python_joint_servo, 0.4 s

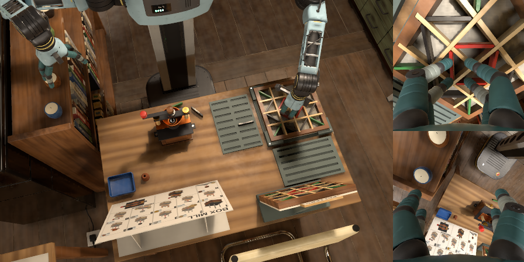R joints 97 102 -65 129 -70 115 91, 285 -394 353, 0 0 -100, -50 87 0, 112, tips 19 -66 131, 19 66 131, -19 66 131, -19 -66 131. L joints 71 65 -94 86 83 -68 -23, 477 387 46, 0 -1 -100, -69 72 -1, 17, tips 19 17 131, 19 -17 131, -19 -17 131, -19 17 132. Torso joints 750. Base. Camera 930 -83 1232, -35 6 -93, 22 97 -2
right.servo_j([1.686, 1.784, -1.134, 2.248, -1.225, 2.006, 1.587])
right.gripper.move(0.112)
right.move_thumb(0.019, -0.066, 0.131)
right.move_index(0.019, 0.066, 0.131)
right.move_middle(-0.019, 0.066, 0.131)
right.move_ring(-0.019, -0.066, 0.131)
left.servo_j([1.238, 1.132, -1.634, 1.502, 1.452, -1.191, -0.408])
left.gripper.move(0.017)
left.move_thumb(0.019, 0.017, 0.131)
left.move_index(0.019, -0.017, 0.131)
left.move_middle(-0.019, -0.017, 0.131)
left.move_ring(-0.019, 0.017, 0.132)
torso.move(0.750)
base.move(0.000, 0.000, 0.000)

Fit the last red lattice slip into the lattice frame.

right.servo_j([1.686, 1.781, -1.134, 2.247, -1.225, 2.006, 1.589])
left.servo_j([1.214, 1.121, -1.641, 1.480, 1.441, -1.168, -0.413])
left.move_thumb(0.019, 0.016, 0.131)
left.move_index(0.019, -0.016, 0.131)
left.move_ring(-0.019, 0.017, 0.131)
